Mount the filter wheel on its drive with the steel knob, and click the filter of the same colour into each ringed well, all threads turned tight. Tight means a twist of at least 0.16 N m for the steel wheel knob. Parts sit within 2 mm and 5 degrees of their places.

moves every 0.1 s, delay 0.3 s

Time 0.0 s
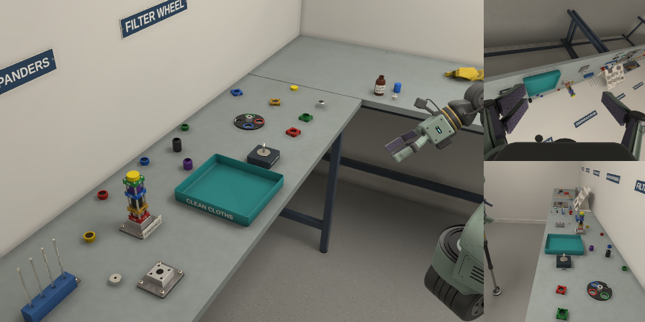C534 R593669498420559490479456412120e690699467

hold
R500497500
R500490500e500490500
R500482500e500482500
R500477500e500477500
R500476500e499477501
R500479500e500479500
R500487500e500486498
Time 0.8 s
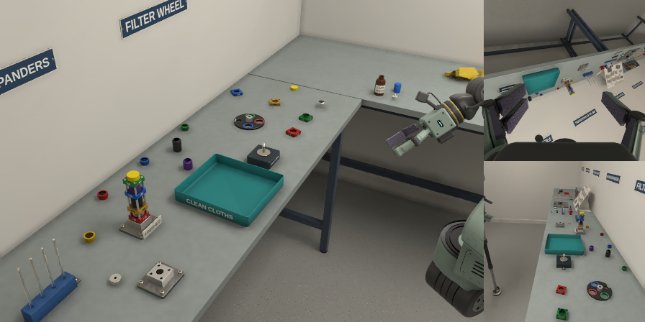C534 R593663498420559490479456412120e690695467

hold
hold
R500501500
hold
hold
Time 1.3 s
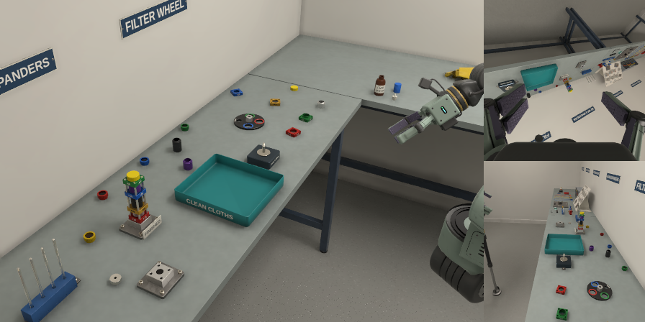C534 R593656498420559490479456412120e690686467

B501500500
B507497501
B515494503
B525490505
B534487507
B542485509
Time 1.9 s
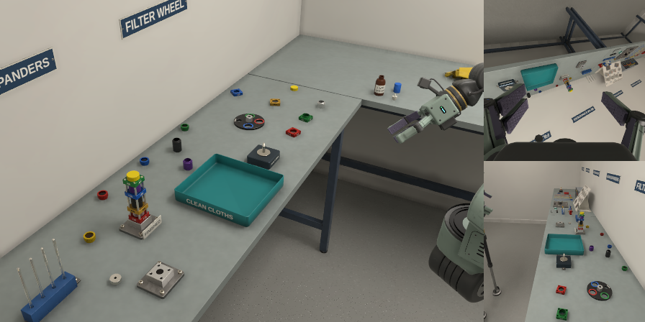C534 R592656499420559490479457412120e690686468

B550482510
B555480511
B559478512
B562477513
B564476513
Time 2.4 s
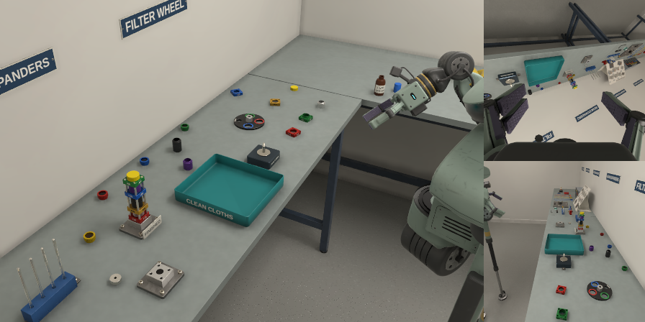C534 R579656518420559487482457412120e679686487

B567475514
B565476514
B562477513
B559478512
B555479511
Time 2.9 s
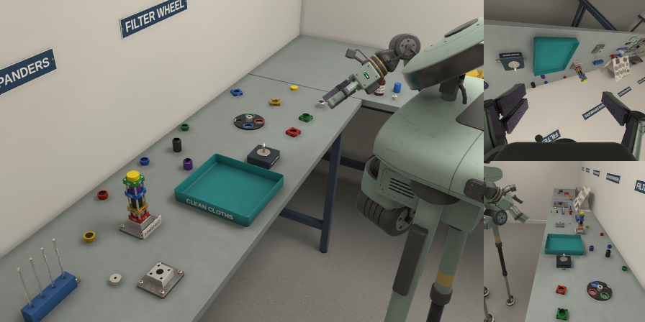C534 R557656547421559483486456411120e659686521

B549482510
B543484509
B535487507
B525490505
B517494504
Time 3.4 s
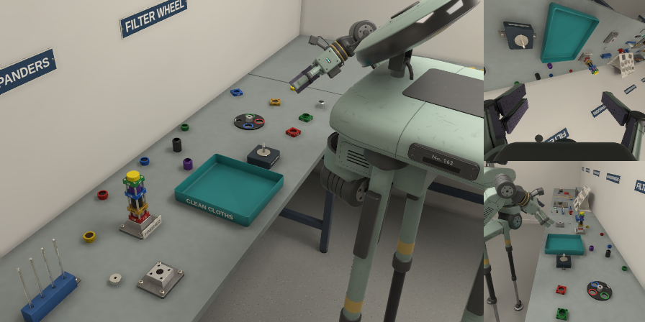C534 R537656571422559480490456411120e639686551

B508497502
hold
hold
hold
hold
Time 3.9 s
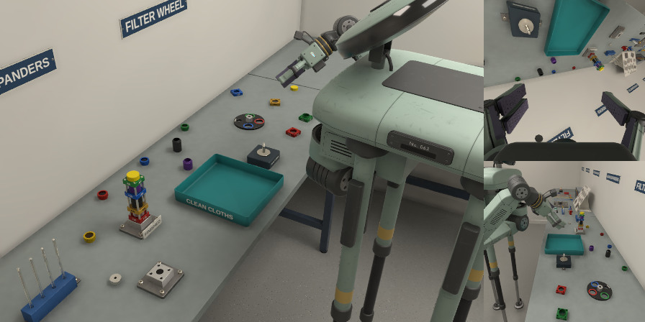C534 R529656580422559478492456410120e630686563

R495501517502500497460
R491502534504501494460
R487507545506501491460
R486512547508501489460
R485517548510502487460
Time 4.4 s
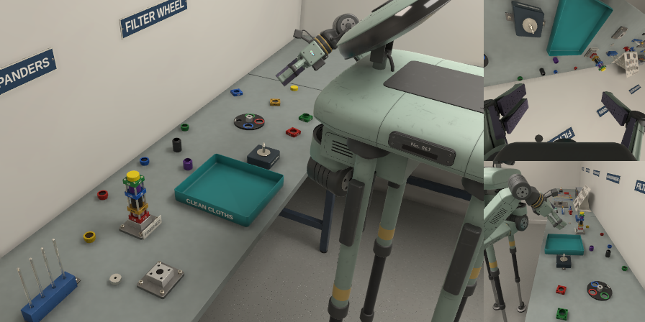C534 R529656584424562480490458410119e630685564

R485522546512503486460
R487526542512503485460
R488528538512503485460
R489530534512503486500
R489532532513502486500
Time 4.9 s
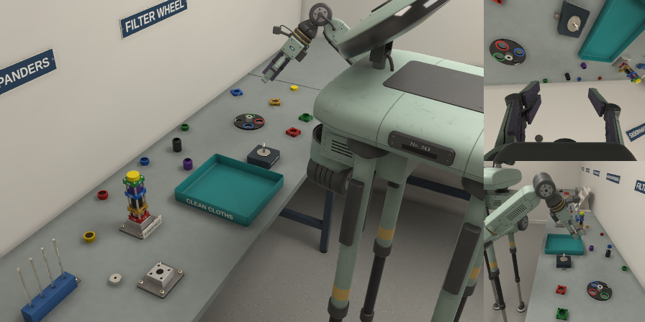C534 R521664609439579493481476405079e619673574

R490534531513502486500
R490536530512503485500
R490539529512503486500
R490542529513503486500
R491545528512502488500
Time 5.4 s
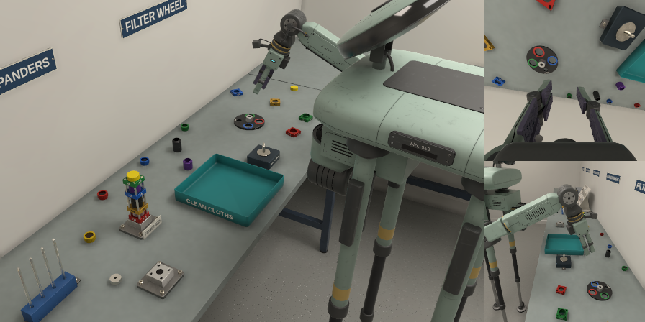C534 R516681626462591513474503403044e611666579

R492543525510502490500
R493538521508501492500
R495527515506501494500
R497516508
hold
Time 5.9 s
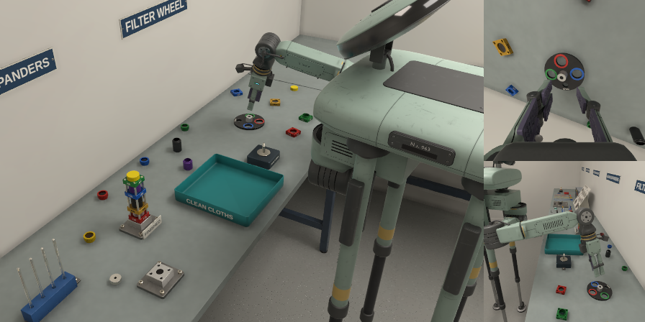C534 R511703641483593532474527407044e602666584

hold
hold
hold
hold
hold
R500504503494500498500
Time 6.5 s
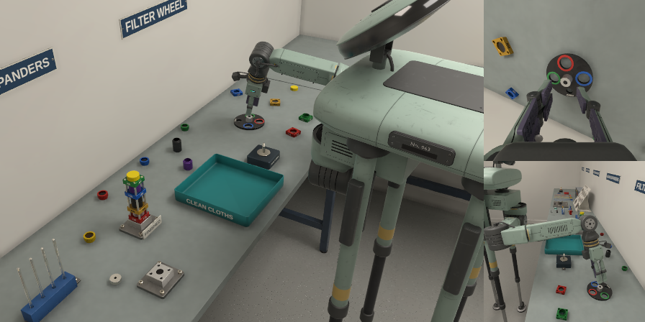C534 R510709644487593535474531409044e599667585

R499508505489500496500
R498511507485500494500
R498512507484500494500
R498511507484500494500
R498512506485500494500
R498516503490500496500
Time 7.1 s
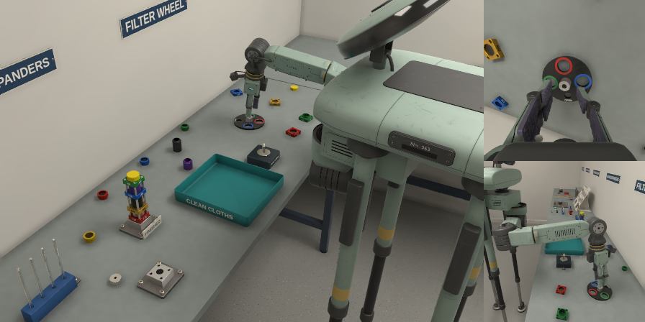C534 R509712646493598519476517404044e592667588

R499520501495500498470
R500514501
R500505501
hold
hold
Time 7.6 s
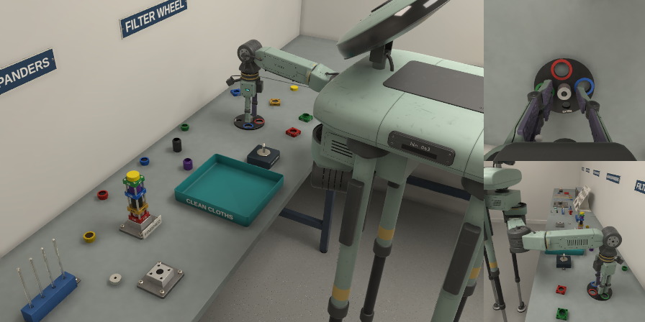C534 R509721648500600500476500403039e580670593

hold
R500484500500498500500
R500469499500493500500
R501466497501482500500
R502474494501471500500
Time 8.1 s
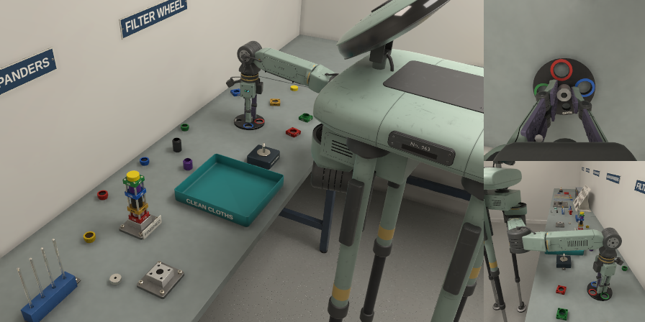C534 R509721648500600500477500403024e580671593

R504479491501465500500
R504481487501464500500
R505483484501464500500
R506485482501464500500e516485492
R506487481501464499500e516484491
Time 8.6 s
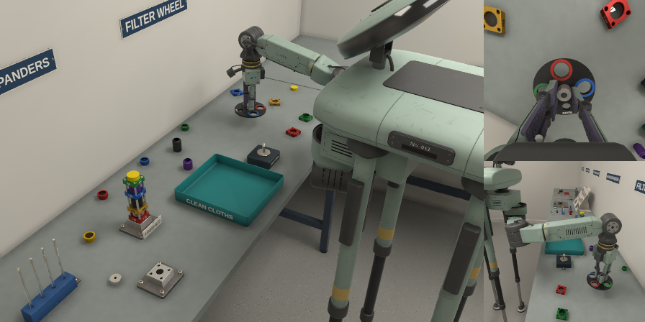C534 R510706645499600502521502402023e580665591

R507489481501464499500
R507491480501464499500
R507492479500464499500
R507493478500464498500e513494493
R507495479500464498500e512489492
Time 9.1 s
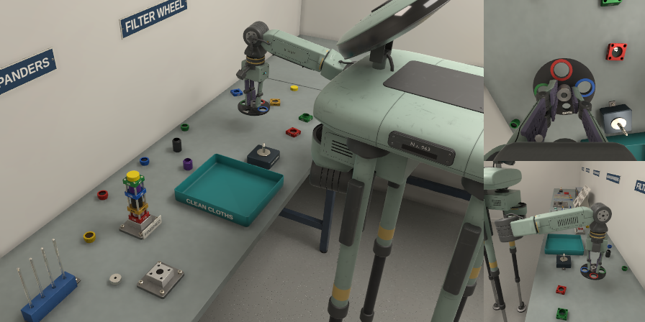C534 R513699635499600504577504437023e588659588

R507496479499464498500e513494493
R507497479498465499500e511502496
R508498479499465499500e512505496
R507499478499464499500e512494492
R507500478499464498500e511493492
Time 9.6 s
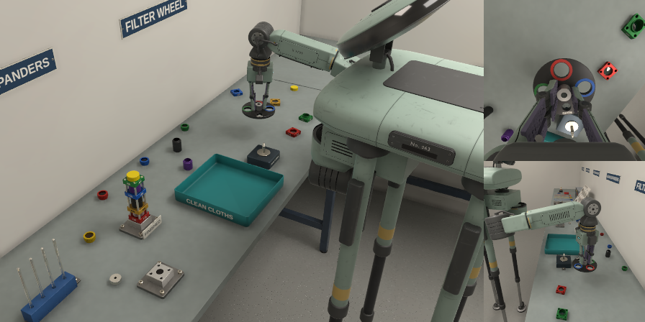C534 R517696623499600503600501498023e596657584

R507502479499465498500e509502496
R507505482498468499500e509511499
R506506484498471499500e508512500
R504506489499478500500e505510500
R501505494500486500500
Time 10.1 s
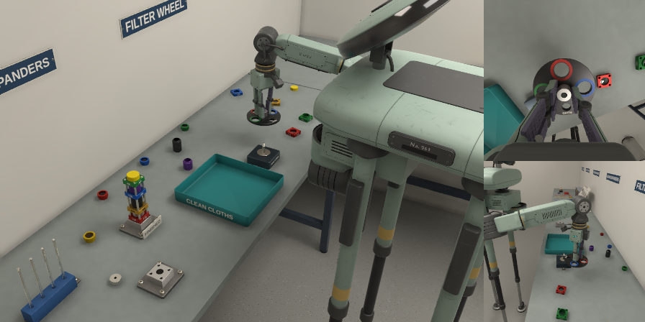C534 R520697612500600502580499560023e602657581

R500503498499493500500
hold
R500500500500500500500
hold
hold
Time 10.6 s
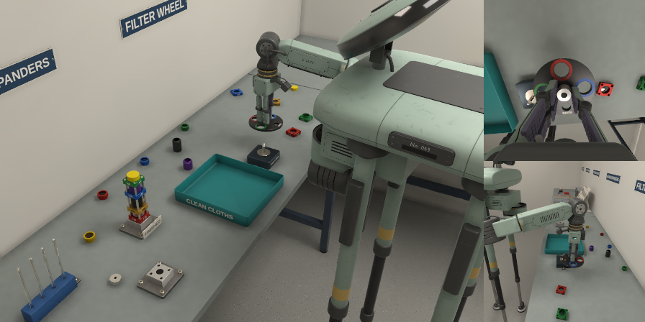C534 R522699608500600500559500580023e605662581

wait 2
R498500482
R497500464
R496500454
R496501454
R497505462
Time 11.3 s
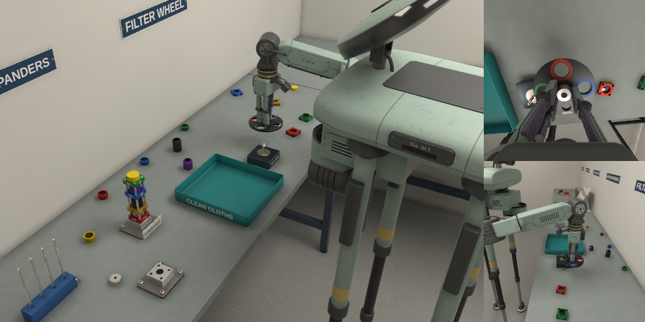C534 R521700605500600500560500580023e605662581

R498509473
R499512485
R499514495
R500514500e502504500
R500515500
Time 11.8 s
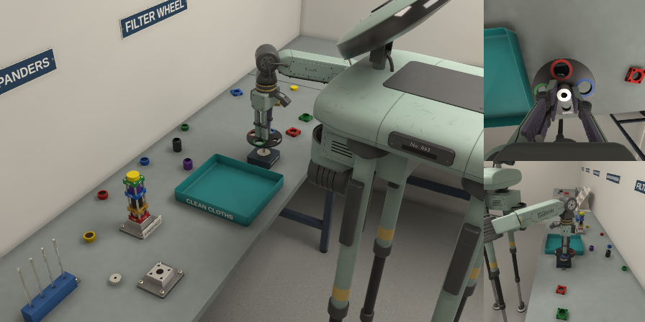C534 R519702585500600501560500580023e607661579

R500516500
R500517500
R500510500
hold
hold
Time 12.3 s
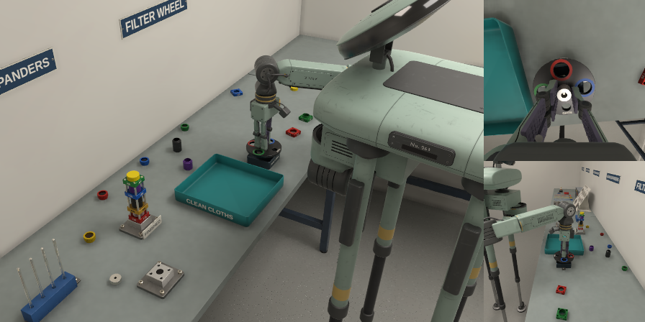C534 R519710583500600500560500580024e608664580

hold
hold
R500501500500500500513
hold
hold
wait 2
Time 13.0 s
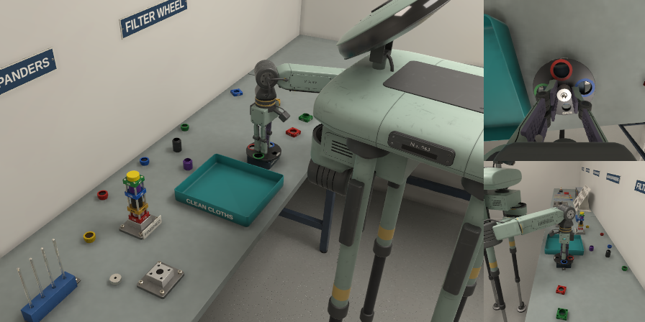C534 R519713583500600500560500580025e608665580

hold
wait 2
R499482498501500500507
R496467494502500501500
R486470479504498503500
R476481464506497505500
